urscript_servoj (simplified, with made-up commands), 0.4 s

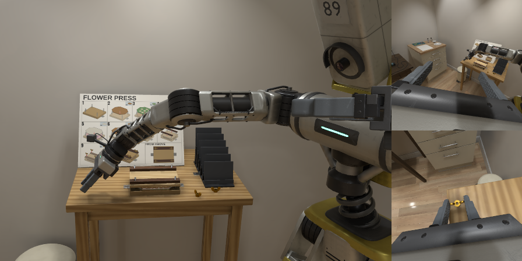R joints 93 10 125 73 124 47 -92, 540 -568 50, 62 -19 -76, -29 -96 0, 34. L joints 55 44 4 108 -68 85 -26, 410 203 473, 32 -93 -20, -94 -29 -20, 110. Torso joints 400. Base. Camera 787 512 576, -49 -82 -29, -86 50 5
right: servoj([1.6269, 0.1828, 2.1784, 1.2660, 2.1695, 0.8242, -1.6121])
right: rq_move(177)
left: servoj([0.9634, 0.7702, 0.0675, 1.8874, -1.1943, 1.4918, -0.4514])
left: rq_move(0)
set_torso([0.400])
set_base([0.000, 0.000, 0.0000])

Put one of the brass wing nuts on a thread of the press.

right: servoj([1.7332, 0.2920, 2.0848, 1.4270, 2.0734, 1.0987, -1.8054])
right: rq_move(254)
left: servoj([0.9710, 0.7708, 0.0646, 1.8837, -1.1936, 1.4932, -0.4488])
set_torso([0.399])
set_base([0.000, 0.000, 0.0001])
